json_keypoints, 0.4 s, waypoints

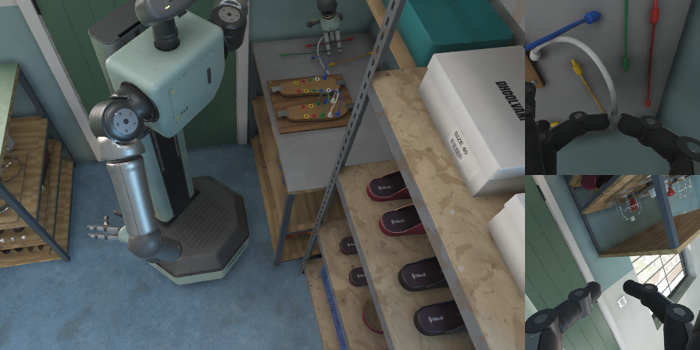R -78 -310 654, -99 9 -7, -11 -95 30, 22, tips 0 -21 145, 23 103 129, 0 19 147, -23 103 129. L 199 802 911, 11 36 -93, -60 77 23, 6, tips 0 14 130, 23 -85 142, 0 -10 131, -23 -77 145. Base. Camera 750 -612 2089, -28 46 -84, 82 57 4
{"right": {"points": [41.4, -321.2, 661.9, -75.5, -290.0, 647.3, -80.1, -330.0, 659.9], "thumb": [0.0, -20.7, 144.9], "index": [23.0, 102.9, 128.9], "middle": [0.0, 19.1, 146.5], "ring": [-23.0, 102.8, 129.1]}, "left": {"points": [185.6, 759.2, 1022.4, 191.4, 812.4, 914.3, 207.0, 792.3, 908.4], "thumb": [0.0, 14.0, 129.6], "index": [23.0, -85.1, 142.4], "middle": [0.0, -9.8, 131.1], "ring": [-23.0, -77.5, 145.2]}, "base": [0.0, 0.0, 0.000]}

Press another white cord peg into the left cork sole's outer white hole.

{"right": {"points": [41.4, -321.2, 662.2, -75.5, -290.1, 647.4, -80.1, -330.0, 660.0], "thumb": [0.0, -20.8, 144.8], "index": [23.0, 102.9, 129.0], "middle": [0.0, 19.2, 146.5], "ring": [-23.0, 102.8, 129.2]}, "left": {"points": [187.6, 708.9, 1052.4, 213.1, 761.4, 947.1, 214.3, 742.7, 940.0], "thumb": [0.0, -10.9, 107.6], "index": [23.0, -86.1, 141.4], "middle": [0.0, 25.3, 96.1], "ring": [-23.0, -77.4, 145.3]}}
